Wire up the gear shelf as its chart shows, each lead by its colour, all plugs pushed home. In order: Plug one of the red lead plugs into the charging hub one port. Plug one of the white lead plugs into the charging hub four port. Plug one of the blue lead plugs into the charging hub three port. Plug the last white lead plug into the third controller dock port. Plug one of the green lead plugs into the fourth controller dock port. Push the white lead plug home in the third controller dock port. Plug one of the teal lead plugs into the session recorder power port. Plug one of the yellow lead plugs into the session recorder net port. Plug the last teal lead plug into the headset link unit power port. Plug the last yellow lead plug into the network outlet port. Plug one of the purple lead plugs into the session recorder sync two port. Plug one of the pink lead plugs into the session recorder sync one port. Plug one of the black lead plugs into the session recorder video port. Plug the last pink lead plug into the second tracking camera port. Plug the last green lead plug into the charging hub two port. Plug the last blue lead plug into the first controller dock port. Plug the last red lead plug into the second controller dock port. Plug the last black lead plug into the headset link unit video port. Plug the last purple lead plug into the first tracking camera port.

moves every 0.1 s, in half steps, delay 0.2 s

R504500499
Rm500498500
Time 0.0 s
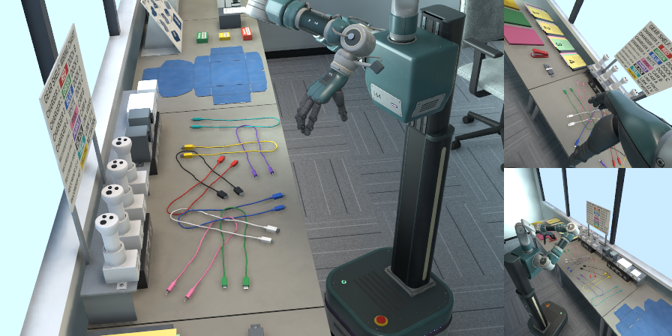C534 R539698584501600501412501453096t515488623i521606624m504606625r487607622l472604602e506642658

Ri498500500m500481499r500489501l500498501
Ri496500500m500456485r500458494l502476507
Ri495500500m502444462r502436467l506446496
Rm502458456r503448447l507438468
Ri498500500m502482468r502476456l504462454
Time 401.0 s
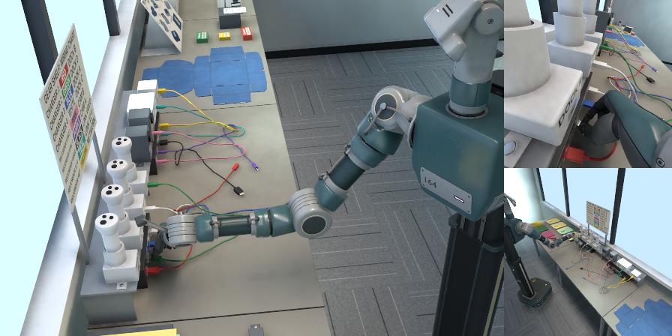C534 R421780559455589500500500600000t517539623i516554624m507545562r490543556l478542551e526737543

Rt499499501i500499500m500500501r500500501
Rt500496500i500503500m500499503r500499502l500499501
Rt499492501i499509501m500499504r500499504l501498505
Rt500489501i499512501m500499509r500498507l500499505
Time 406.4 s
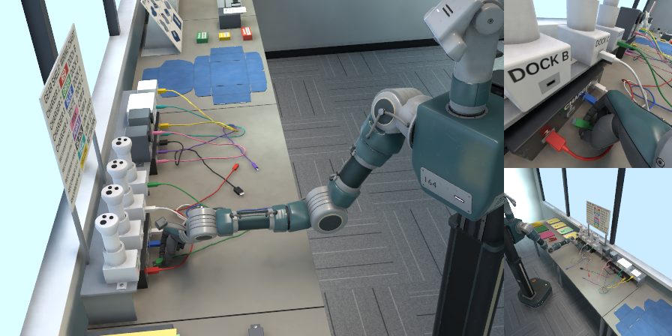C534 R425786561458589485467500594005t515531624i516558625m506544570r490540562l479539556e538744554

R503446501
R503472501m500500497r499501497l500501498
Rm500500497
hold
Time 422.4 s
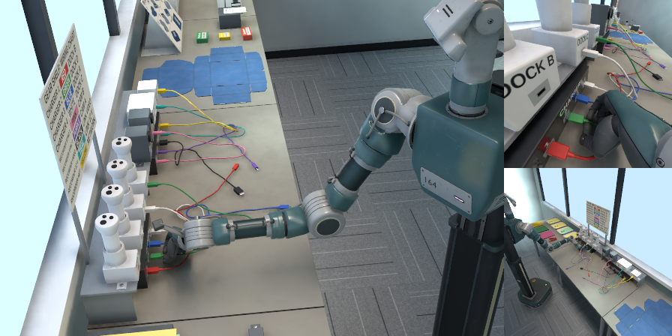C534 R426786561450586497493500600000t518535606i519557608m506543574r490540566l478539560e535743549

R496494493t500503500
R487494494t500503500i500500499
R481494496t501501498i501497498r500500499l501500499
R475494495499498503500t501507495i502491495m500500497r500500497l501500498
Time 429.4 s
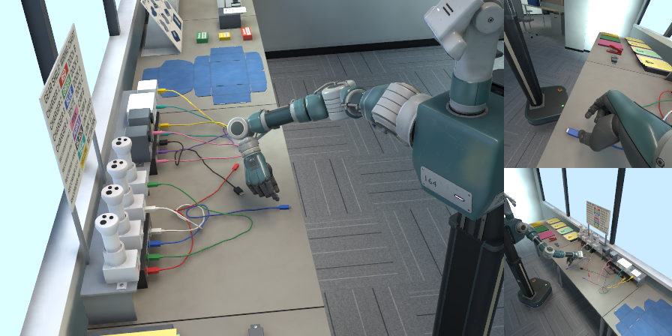C534 R508775614546589499498500400014t515526624i515567625m506543575r490540566l479540559e555702622

R503510498
hold
hold
hold
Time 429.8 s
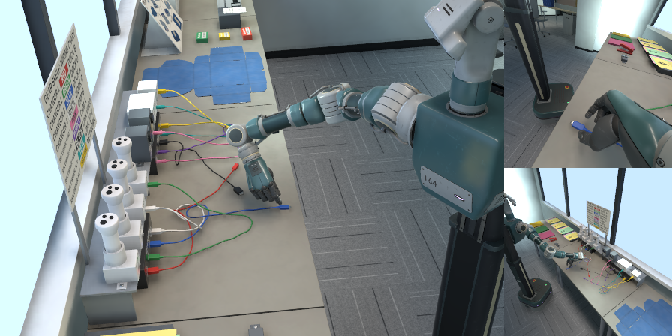C534 R509779615545589502505500400014t515526624i515567625m506543575r490540566l479540559e553704621

hold
hold
R502498496
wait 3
R505508497500510500500
R508518494500520500500
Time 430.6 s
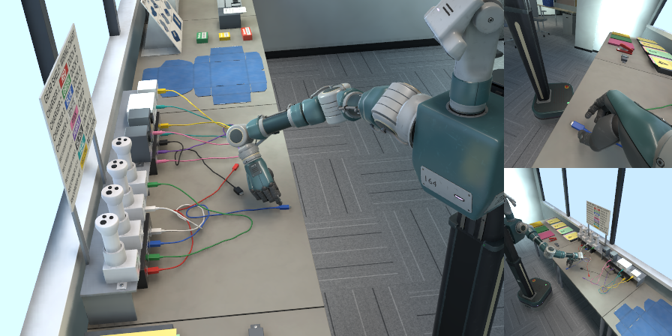C534 R509779615545589502505500400014t515526624i515567625m506543575r490540566l479540559e553704621

R511526495500516500500
R511528498500506500500
R508524497
R505516497
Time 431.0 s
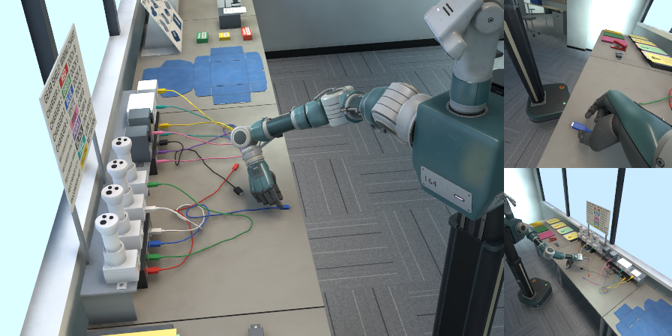C534 R510783615545589498496500400014t515526624i515567625m506543575r490540566l479540559e555706620

R503508498
hold
hold
R503502498t499504500i500496500
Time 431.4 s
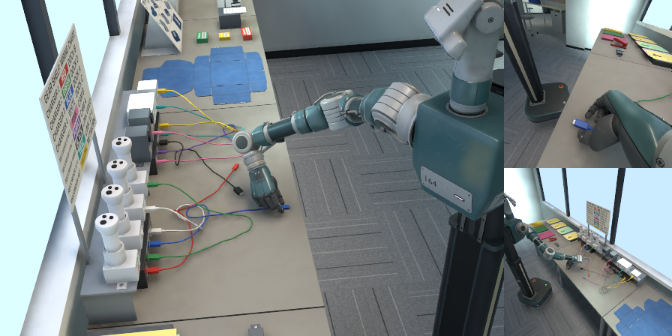C534 R510787614545589498495500400014t516526624i515567625m506543575r490540566l479540559e555708619

hold
Ri500495500
Rt499505500i500495500
Rt499505500i500495500
R504502495t499506500i501495500
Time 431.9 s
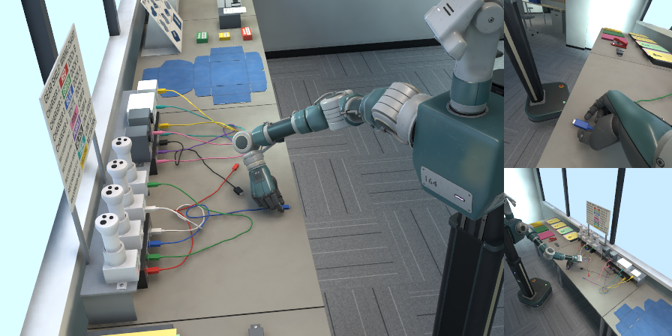C534 R510787614545589498495500400012t516527625i515563625m506543575r490540566l479540559e555708619

Rt499507499i501495500
R503500498t499507499i501495500
R503490498t498507499i500495500
R503476498t499508498i501493498m500500499r500500499
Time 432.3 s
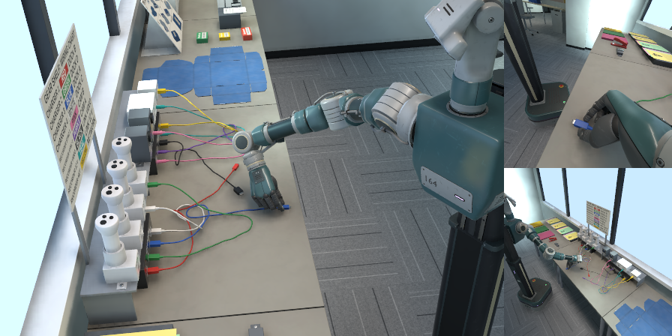C534 R510787614545589498495500400006t517530625i516558626m506543575r490540566l479540559e555708619

R503450498t501513496i502486494m500500497r500500497l500500498
R502432496t502510497i502488495l501500497e514464522
R502446496t502508497i502491496m500500497r500500497
R502472499t502511497i502490497m500500497r500500497l501501498
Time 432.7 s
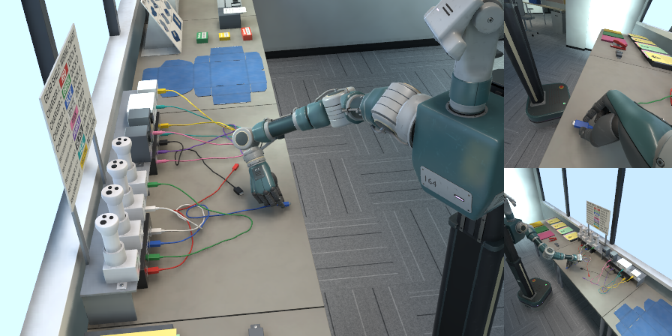C534 R510782614545589498495500400003t515532625i516557626m506543574r490540565l479540559e557706621

Rt501509497i501493497m500500497r500500497l500500498
Rm500500497r500500497l500500498
Ri501492497m500500497r500500497l500500498
Rm500500497l500501498
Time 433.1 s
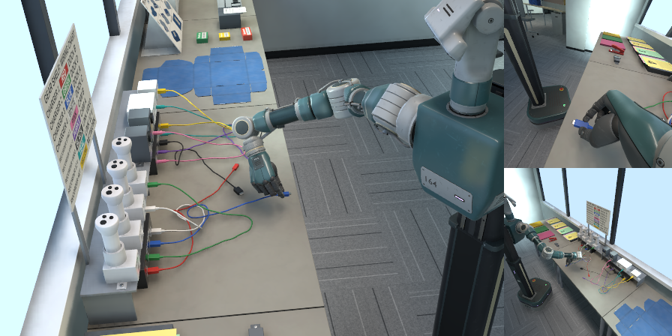C534 R510774614545589498495500400003t516532624i516556626m506544570r490540561l479540555e559702624

R501494494500502500500t501508498m500500497r500501498l500501498
R493478486500512500500
R484460477500524500500m500500497r499501498l500501498
R473460463500536500500
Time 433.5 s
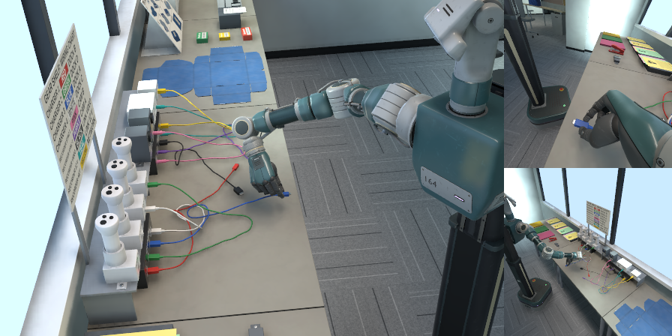C534 R510774614545589497495500400003t516532624i516557625m506544566r491540559l479541553e559701624

R463470452500548500500
R458482448500554500500m500501499r500502499e525514498
R458486448498554501500t501509498i501491497e525514498
R460490447498554501500t501511497i502489496
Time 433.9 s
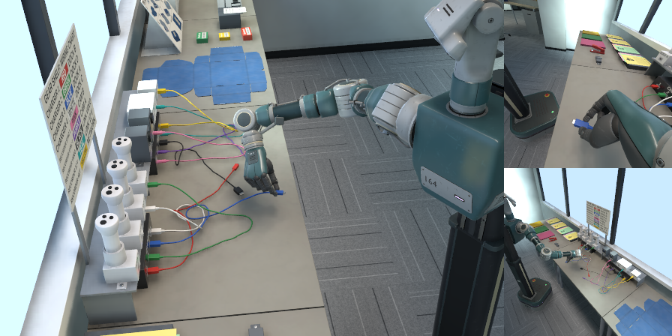C534 R505767607543589486470500405003t516532624i516557625m507544563r490541557l478542551e564702624

R460492447500554500500t501513496i502487495
R459492446500554500500t502515495i503485494
R459492446500554500500t502517495i503484494e530526487
R462494446500556500500t502518494i503482493e529534483
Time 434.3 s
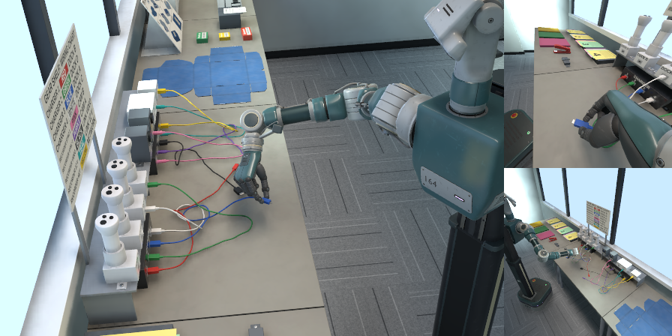C534 R495765595535589470435500424003t516532624i516556625m507545563r490543556l478542551e571706624

R462494446500556500500e526528485
R461492445498554501500i503482492e517512493
R459492446498554501500e507502500
R462492446500554500500e499502498
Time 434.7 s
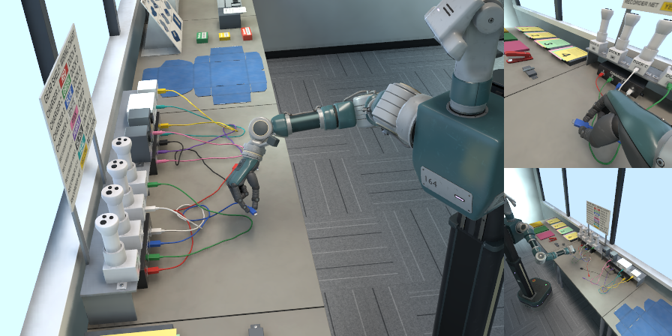C534 R486763583521589459410501456003t516533624i516556625m507545563r490543556l478542551e577711621

R461490445500556500500
R461490442498556501500
R462492443498554501500
R461490445500556500500t504518494i499482492
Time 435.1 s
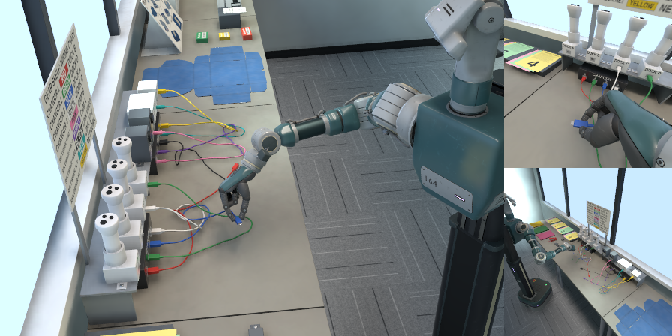C534 R476762572503589454400501494002t516533624i520556625m507545563r490543556l478542551e578712620

R459490446500556500500
R458490444500556500500
R459492446500556500500t504518494i503483493
R459492446501556502500
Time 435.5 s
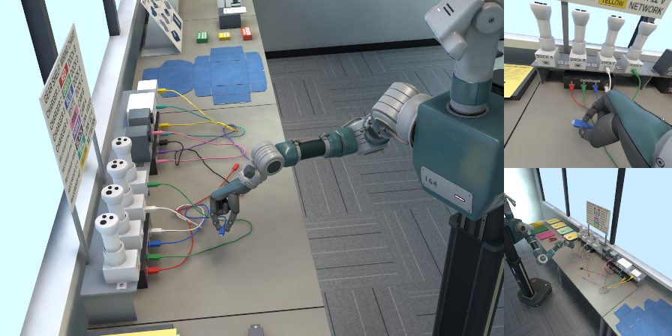C534 R467760560485589456406501534003t517533624i516556625m507545563r490543556l478542551e573728608

R461490445501554502500
R459490443500554500500
R459490443500554500500t500513496i502489496
R459490443500554500500t500515495i502487495
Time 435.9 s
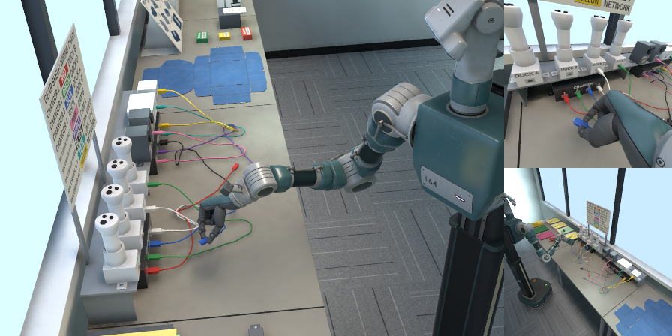C534 R458758548468588466427500568003t519533624i516556625m507545563r490543556l478542551e560742587

R459490443500554500500t500513496i502488496
R457490442501554502500t500511497i502490496e424490387
R455490443501552502500t499508498i501492497e423476392
R452490450500546500500e430466402
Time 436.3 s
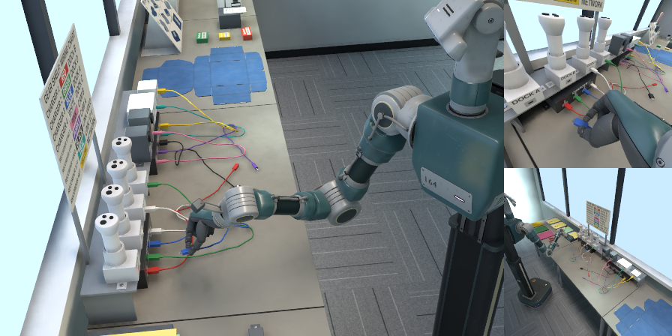C534 R448756536458588481460501592003t518533624i516556625m507545563r490543556l478542551e545747561

R454492456500538500500t500508498e439460416
R458496470500526500500
R466498482500516500500
R478500493
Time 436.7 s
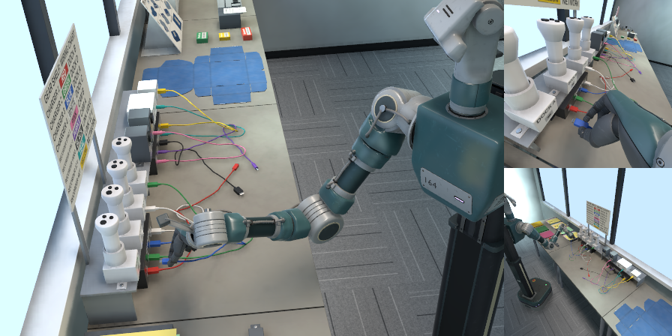C534 R437755526453588497493500600004t517532625i516556625m507545563r490543556l478542551e530740540

R491500497
R497500499
hold
hold
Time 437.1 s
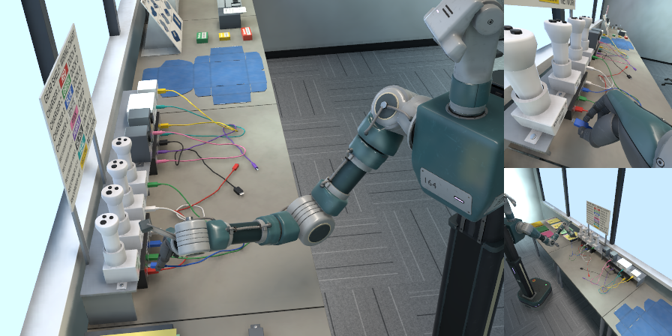C534 R431755523453588500501500600004t517532625i516556625m507545563r490543556l478542551e525736535

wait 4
R504498502
hold
R503498501500502500500
hold
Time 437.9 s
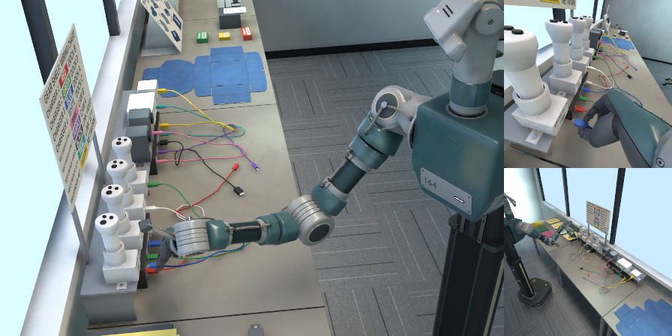C534 R431755523453588500500500600004t517532625i516556625m507545563r490543556l478542551e525736535

R501498497
R491498497501504497500
R481498493501508494500
R481500493501508494500
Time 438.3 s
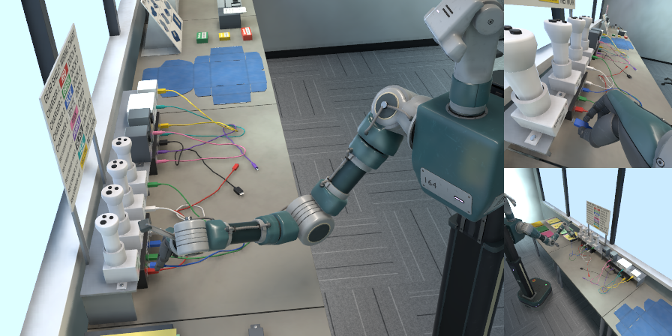C534 R431755524453588500501500600004t517532625i516556625m507545563r490543556l478542551e525735534

R488500496
hold
R500496500
hold
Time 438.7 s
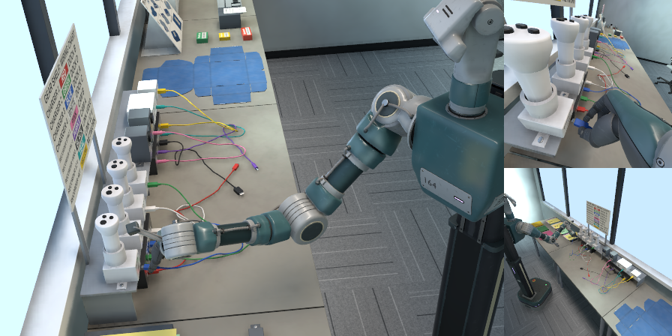C534 R427756522457590503506499600004t517532625i516556625m507545563r490543556l478542551e520731531

hold
hold
R502498499499500498500
R499496498
R494496499
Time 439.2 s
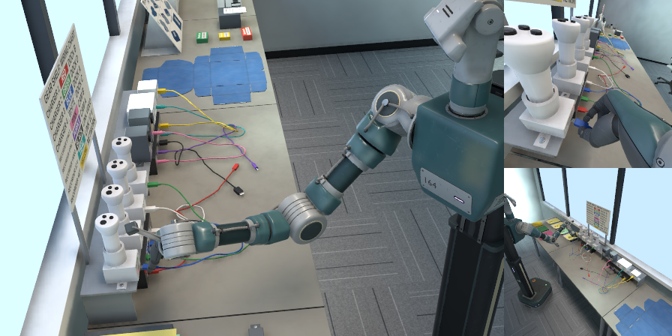C534 R427755523456590503506499600004t517532625i516556625m507545563r490543556l478542551e520730530

R493498500
R494500499
R494498499t501510497i502490496
Rt501512497i502488496
